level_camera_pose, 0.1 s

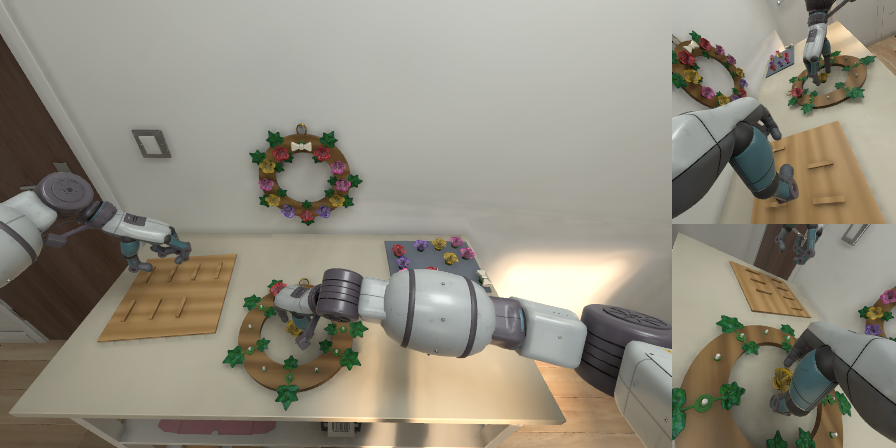R -105 640 397, -6 100 4, -75 -7 65, 35, tips 21 19 153, 21 96 154, 9 54 93. L -439 528 499, 0 100 0, -94 0 -35, 31, tips 24 -23 135, 24 -93 136, 8 -55 93. Base. Head 0 38. Camera 671, 0 62 79, 100 0 0
R474660349494600504425493565035t500500500i500500500m500500500 L390632375500600500406500465031t500500500i500500500m500500500 B500500500 E500500

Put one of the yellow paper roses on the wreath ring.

R474660349494600504425493566033t500503500i500497500 L390632375500600500406500465030
